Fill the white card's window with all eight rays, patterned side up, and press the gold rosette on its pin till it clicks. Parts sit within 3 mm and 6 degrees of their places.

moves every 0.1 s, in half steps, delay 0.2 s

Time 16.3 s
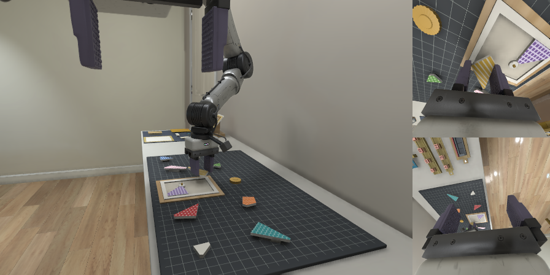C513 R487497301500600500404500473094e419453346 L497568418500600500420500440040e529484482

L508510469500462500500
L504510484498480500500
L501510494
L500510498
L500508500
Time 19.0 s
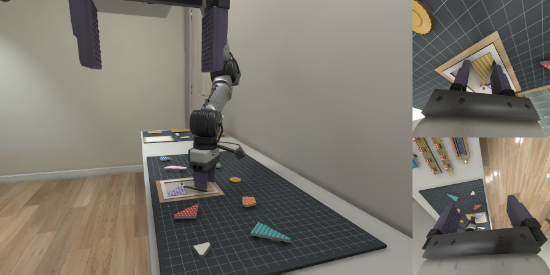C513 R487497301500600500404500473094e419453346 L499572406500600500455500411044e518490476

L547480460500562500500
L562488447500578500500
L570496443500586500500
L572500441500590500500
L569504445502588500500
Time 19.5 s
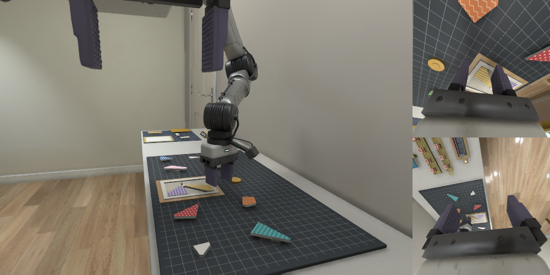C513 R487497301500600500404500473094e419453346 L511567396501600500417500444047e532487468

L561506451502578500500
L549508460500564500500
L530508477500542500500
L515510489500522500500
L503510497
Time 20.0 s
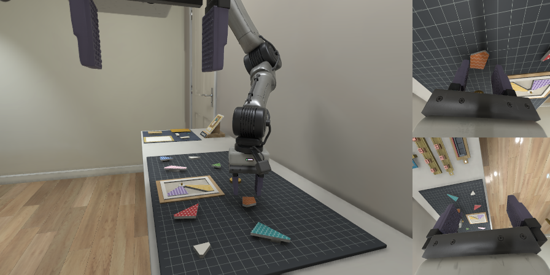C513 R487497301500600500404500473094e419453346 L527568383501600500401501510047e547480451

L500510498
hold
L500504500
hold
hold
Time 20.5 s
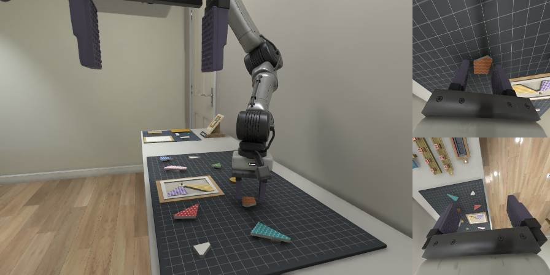C513 R487497301500600500404500473094e419453346 L528570383500600500401500516047e547480449

hold
L500504500500500500497
L500510500500500502495
L500514500
L500512500500500500500
L500508500
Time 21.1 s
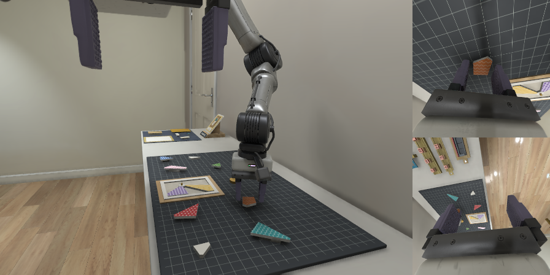C513 R487497301500600500404500473094e419453346 L528572383500600500401500516047e547481449

L500504500
L500502500500500500496
hold
L500500500500500500493
hold
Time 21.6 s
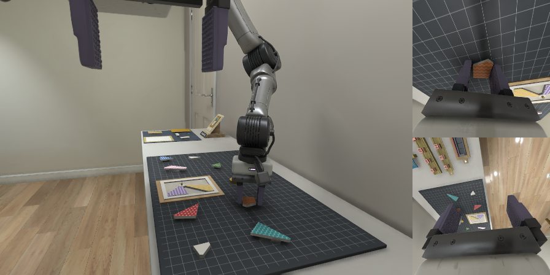C513 R487497301500600500404500473094e419453346 L528574383500600500401500516039e546481448

hold
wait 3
L500492500
L498484501500498500500
L490480506500492500500
L481482512500480500500
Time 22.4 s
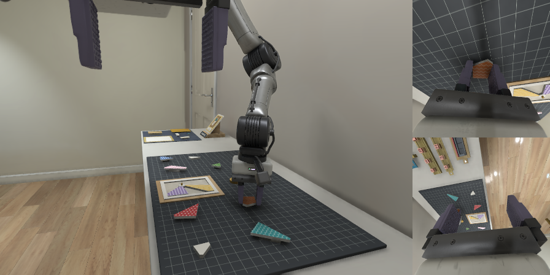C513 R487497301500600500404500473094e419453346 L528573383500600500401500516034e546481448

L460484521500460500500e488508526
L440488533500442500500
L422494541500426500500
L412498546500416500500
L410500548500414500500
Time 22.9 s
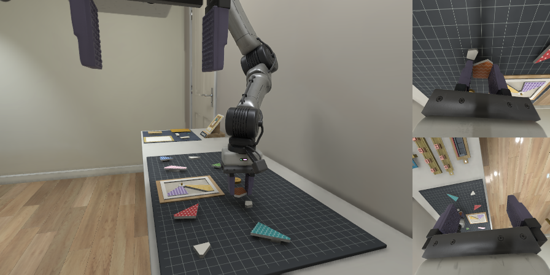C513 R487497301500600500404500473094e419453346 L520568387500600500401500488034e544483454

L412500548500414500500
L410500548500412500500
L410502548500412500500
L412504548500412500500
L415506545500416500500e386502552
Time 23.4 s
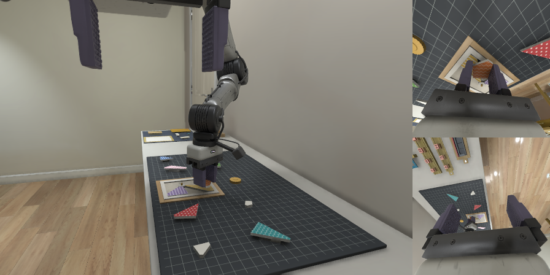C513 R487497301500600500404500473094e419453346 L496568399500600500438500421034e521491471

L424508541500426500500e397496541
L440510533500440498500e414492532
L462512522500462498500
L479512509500480500500
L495510503
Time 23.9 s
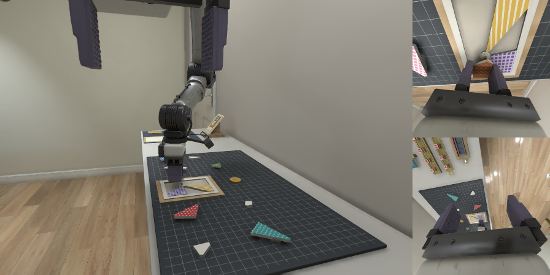C513 R487497301500600500404500473094e419453346 L477569410500600500500500400034e493491484

L500510502
hold
L499502498
hold
hold
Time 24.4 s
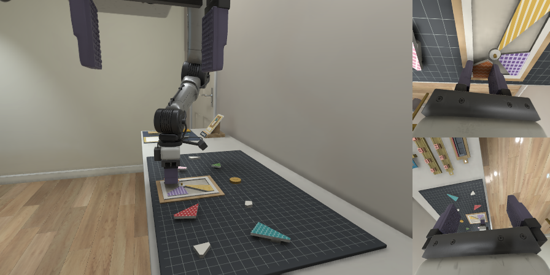C513 R487497301500600500404500473094e419453346 L473572412500600500513500401034e489491484

hold
L500504500
L500508500
L500506498
L502504499
L502504500
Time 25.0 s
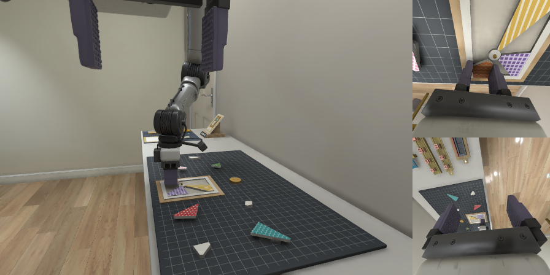C513 R487497301500600500404500473094e419453346 L473573412500600500513500401034e489491483

L502506500
L500506500
L498504500498500500504
L498502501
hold
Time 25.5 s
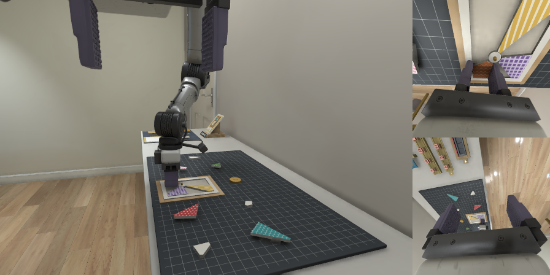C513 R487497301500600500404500473094e419453346 L473575412500600500513500401034e489491483

hold
hold
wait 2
L500488500
L500476502
L500472510
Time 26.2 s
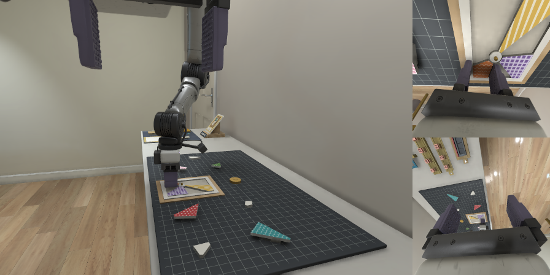C513 R487497301500600500404500473094e419453346 L473575412500600500513499401038e489491483

L498474524500502500504
L496476549500506500500e512480544
L493482572502510500500e519470558
L492492593502512500500e521462567
L492500601500514500500e518458568
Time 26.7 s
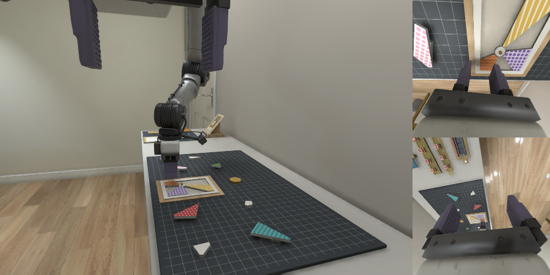C513 R487497301500600500404500473094e419453346 L472568417500600499511499401038e489488490

L492504591500512500500e516462560
L494508575500510500500e512470542
L495510544e506482524
L498510524500502500500e502492509
L498510508
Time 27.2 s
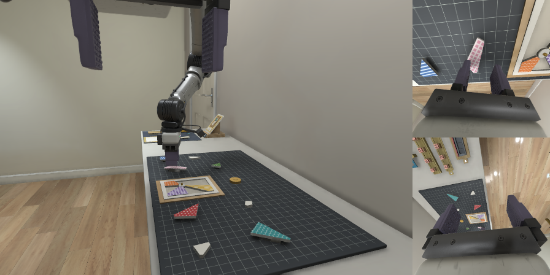C513 R487497301500600500404500473094e419453346 L471568439500600500501500400042e494478506

L500510502
hold
L500504500
hold
hold
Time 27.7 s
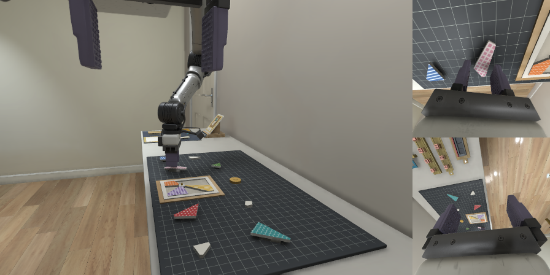C513 R487497301500600500404500473094e419453346 L470570444500600500499500400042e494478507

hold
L500504500
L500510500500500500495
L500514500
L500512500500500500493
L500508500
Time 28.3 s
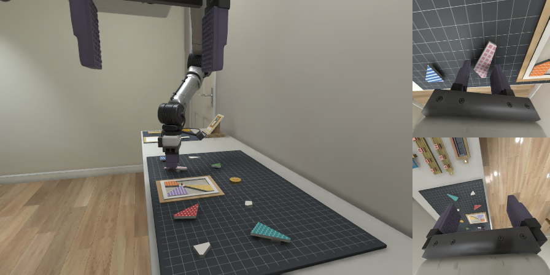C513 R487497301500600500404500473094e419453346 L470572444500600500499500400042e494478506

hold
hold
L500500500500500500493
hold
hold
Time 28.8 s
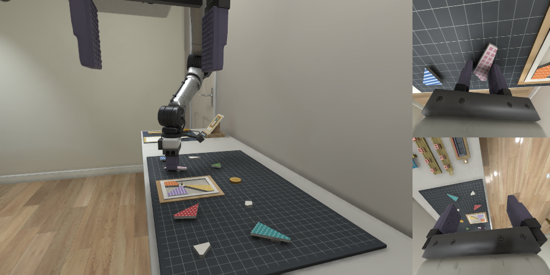C513 R487497301500600500404500473094e419453346 L470573444500600500500500400035e494479505

hold
L500492500
L502484499
L506480491500496500500
L513482481500488500500
L526484459500474500500e495510486
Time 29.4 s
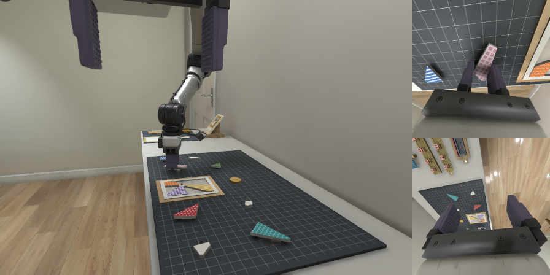C513 R487497301500600500404500473094e419453346 L470571443500600500500500400029e494478506

L540488438500464500500e492520473
L553496420500454500500e483530459
L555502417500450500500e478534447
L550506424500454500500e480532446
L540508438500462500500e485526451
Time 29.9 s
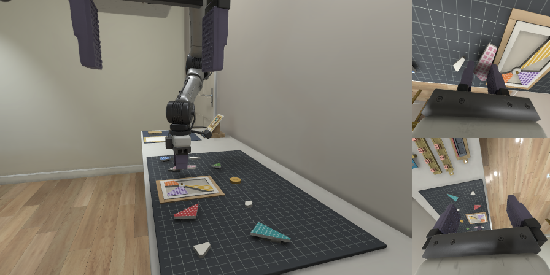C513 R487497301500600500404500473094e419453346 L480568429500600500530500405029e492482501

L526512461500476498500
L513512481500488498500
L506512493
L500510498
L500506500
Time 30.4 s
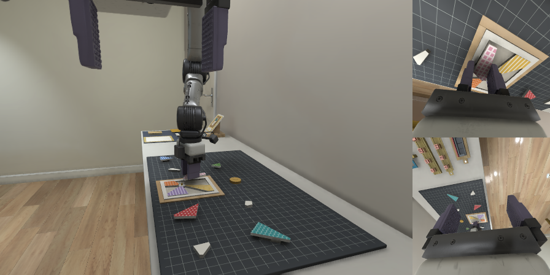C513 R487497301500600500404500473094e419453346 L488571417500600501552500415029e488488490

hold
hold
L500504500
L500508500500498502500
hold
L500504498
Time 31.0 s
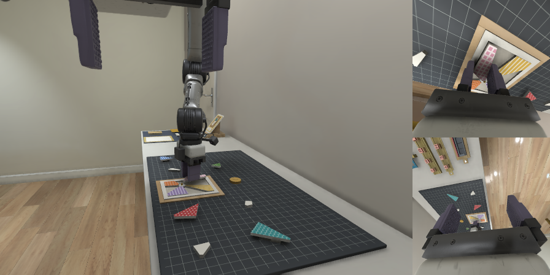C513 R487497301500600500404500473094e419453346 L488572417501600500552500415029e488488489

L500504498
L500504500
L500504502
L500504502500500500504
hold
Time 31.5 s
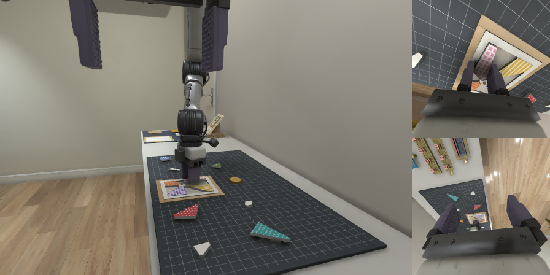C513 R487497301500600500404500473094e419453346 L488574417500600500553500415029e488488489

L502502500
hold
hold
hold
hold
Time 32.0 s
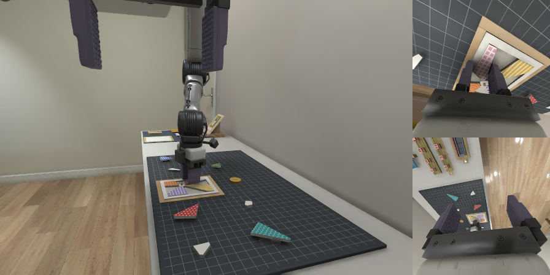C513 R487497301500600500404500473094e419453346 L488575417500600500553500415033e488488488

hold
L500488500
L500476498
L501472488
L500474473500498500517
L502478443500492500500
L504482417500490500500e493528436
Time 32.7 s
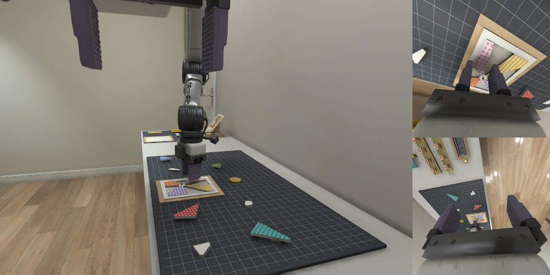C513 R487497301500600500404500473094e419453346 L488570415500600500553500415033e488488489

L506490392500488500500e495534410
L506496382500486498500e493532395
L505500378500484500500e491526385
L505504380500486500500e493518385
L507506397500488500500e496510398
